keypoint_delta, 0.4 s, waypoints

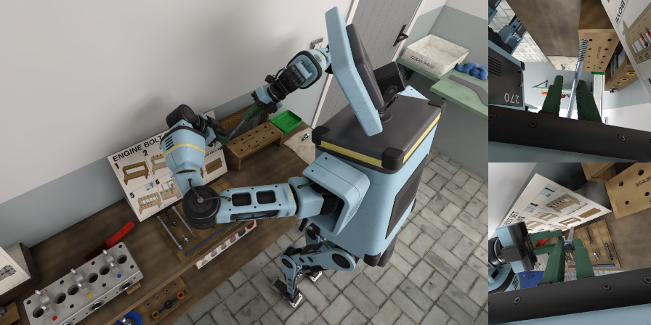R 60 676 794, -65 76 -9, 68 63 37, 15. L -24 742 746, 65 69 32, -39 -6 92, 21. Base. Camera 1002, 5 76 65, 100 -7 0

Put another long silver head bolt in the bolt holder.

R475451564552544518535517511 L460550453484534455449543450 B500500500
